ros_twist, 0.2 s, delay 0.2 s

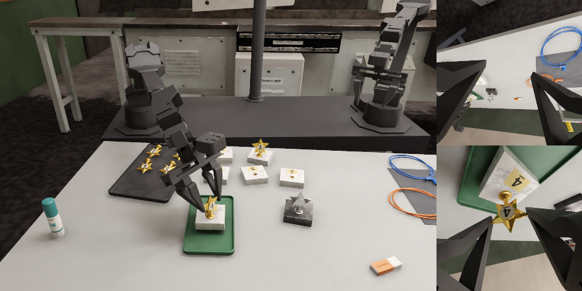R 654 -195 76, 36 43 -83, -76 65 0, 48. L 302 286 162, 29 -22 -93, 58 81 -1, 66. Camera 1206 -180 526, -87 0 -49, 1 100 0

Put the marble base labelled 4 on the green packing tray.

right_twist: {linear: {x: 0.001, y: 0.001, z: -0.001}, angular: {x: 0.03, y: -0.03, z: -0.02}}
right_gripper: {position: 0.038}
left_twist: {linear: {x: 0.000, y: 0.000, z: 0.000}, angular: {x: 0.00, y: 0.00, z: 0.00}}
left_gripper: {position: 0.066}
